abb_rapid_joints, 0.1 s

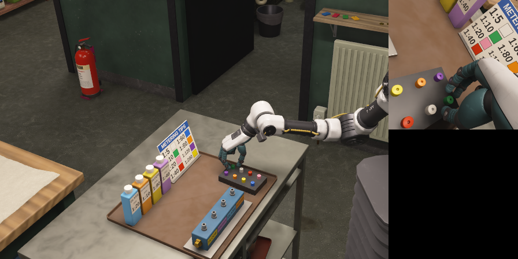R joints 7 34 101 32 -68 6, 481 -401 47, 0 0 -100, 100 1 0, 21, tips 15 29 124, 24 65 125, 6 64 125, -10 40 66, -22 39 60. Torso joints 419. Base. Camera 614 1069 1198, 0 -83 -56, -100 4 -6
MoveAbsJ [6.6,34.4,101.0,31.8,-68.4,5.7], vmax, fine, tool0;
g_MoveTo 20.6;
Set_thumb [15.1,29.0,124.4];
Set_index [24.1,65.0,125.0];
Set_middle [6.0,64.4,125.1];
Set_ring [-10.1,40.0,65.7];
Set_little [-21.7,39.2,59.9];
Set_torso [418.5];
Set_base [0.0,0.0,0.0];

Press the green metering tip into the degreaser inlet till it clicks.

MoveAbsJ [6.7,34.3,100.6,31.7,-68.2,5.5], vmax, fine, tool0;
g_MoveTo 20.3;
Set_thumb [15.1,29.2,124.4];
Set_index [24.2,65.0,125.0];
Set_middle [5.9,64.2,125.5];
Set_ring [-10.2,40.1,66.2];
Set_little [-20.8,39.4,59.4];
Set_base [0.1,-0.1,0.0];
